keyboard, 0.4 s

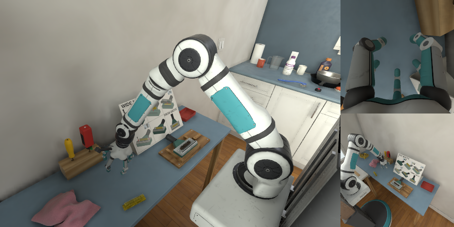R -209 689 618, -27 95 12, 48 2 88, 86, tips 0 -51 151, 55 -18 151, 30 41 151, -30 41 151, -56 -18 151. Base. Camera 753, 4 53 85, 100 -8 0

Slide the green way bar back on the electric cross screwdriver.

> z72 thumb 0 -22 -4 index 30 -9 -16 middle 12 17 -4 ring -12 15 -4 little -27 -9 -15
